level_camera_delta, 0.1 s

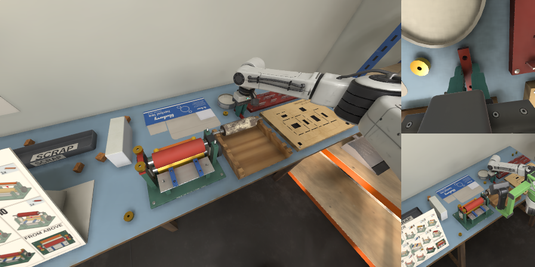R 204 465 535, 0 100 0, 93 0 38, 15. Base. Head -25 50. Camera 479, 0 76 64, 100 0 0

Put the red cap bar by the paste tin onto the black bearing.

R500496500500500500485 B500500500
